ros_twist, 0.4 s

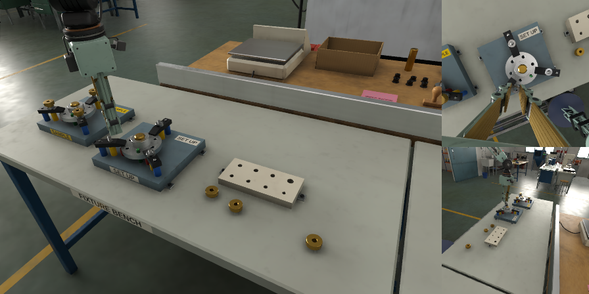R 762 445 147, 0 -2 -100, -51 -86 2, 24. Base. Camera 287 -204 579, 69 43 -58, 50 -86 -5

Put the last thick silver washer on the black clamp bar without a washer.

twist: {linear: {x: 0.001, y: 0.065, z: -0.035}, angular: {x: -0.01, y: 0.01, z: -0.03}}
gripper: {position: 0.014}
cmd_vel: {linear: {x: 0.000, y: 0.000}, angular: {z: 0.000}}
